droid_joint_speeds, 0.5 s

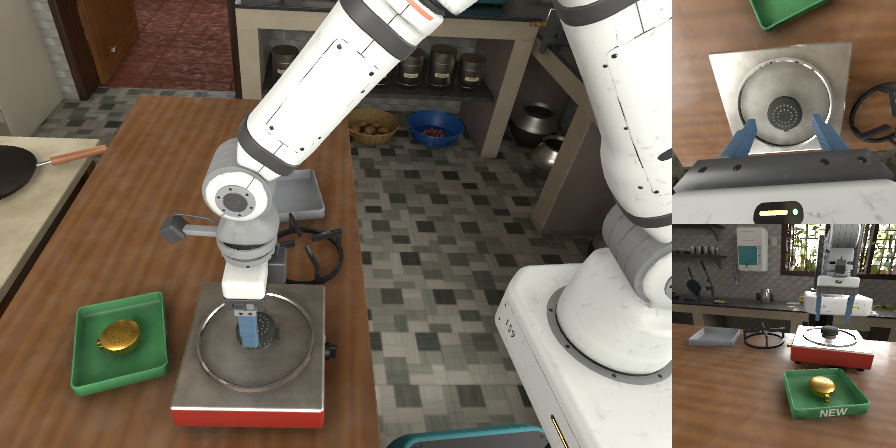R joints 9 30 113 0 36 -2, 539 -73 124, 0 -1 -100, -10 -99 0, 76. Torso joints 566. Base. Camera 503 337 642, -12 -74 -66, -99 12 5

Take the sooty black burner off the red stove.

[0.00, 0.08, 0.01, -0.01, -0.09, 0.01, 0.31, 0.000, 0.000, 0.000, 0.000]
